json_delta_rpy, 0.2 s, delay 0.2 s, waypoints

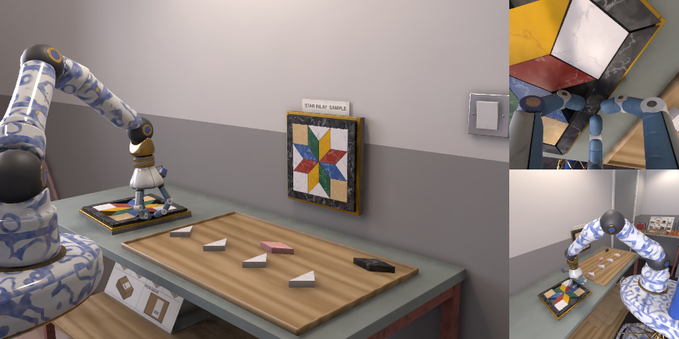R 486 197 21, 0 -11 -99, -10 -99 11, 22, tips 0 -22 133, 14 11 131, -13 11 131. Base. Camera -325 -1110 491, 67 71 -22, 73 -69 -2

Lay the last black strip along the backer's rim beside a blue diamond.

{"arm": {"position": {"x": 0.0, "y": -1.2, "z": 0.3}, "rotation": {"roll": 0.0, "pitch": 0.1, "yaw": -0.2}, "grip": 0.20, "thumb": {"thumb_x": 0.0, "thumb_y": -2.5, "thumb_z": 0.2}, "index": {"index_x": 3.1, "index_y": 2.5, "index_z": -0.1}, "middle": {"middle_x": -3.8, "middle_y": 2.2, "middle_z": 0.0}}, "base": {"forward": 0.0, "left": 0.6, "turn_left": 0.0}}
